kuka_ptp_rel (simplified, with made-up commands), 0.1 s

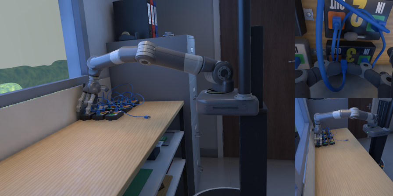R joints -30 68 -65 61 -86 -86 86, 824 55 51, 21 10 -97, -6 99 9, 6, tips 0 -16 157, 30 98 176, 0 14 159, -30 94 176. Torso joints 706. Base. Camera -11 1330 378, 33 -92 -19, -94 -32 -9

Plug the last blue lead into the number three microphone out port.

PTP_REL {A1 -0.17, A2 -0.27, A3 -0.12, A4 0.93, A5 0.04, A6 0.15, A7 -0.76}
GRIP(0.0)
